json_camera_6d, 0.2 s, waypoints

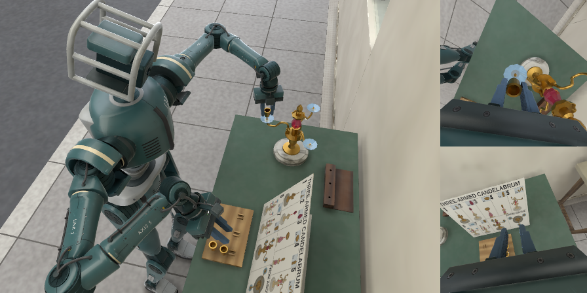R 15 237 958, 59 63 51, -26 74 -62, 25. L 194 -141 1460, 6 66 75, 99 -12 3, 27. Base. Camera 1254, -2 -65 -76
{"right": {"position": [0.015, 0.237, 0.958], "rotation": [0.762, -0.232, -0.604, -0.262, 0.743, -0.616], "gripper": 0.025}, "left": {"position": [0.194, -0.141, 1.460], "rotation": [-0.103, -0.746, 0.658, 0.993, -0.116, 0.025], "gripper": 0.027}, "base": [0.000, 0.000, 0.000]}

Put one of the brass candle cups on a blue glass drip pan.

{"right": {"position": [0.015, 0.237, 0.958], "rotation": [0.762, -0.232, -0.604, -0.262, 0.743, -0.616], "gripper": 0.025}, "left": {"position": [0.196, -0.140, 1.471], "rotation": [-0.097, -0.741, 0.664, 0.993, -0.115, 0.017], "gripper": 0.018}, "base": [0.000, 0.000, 0.000]}
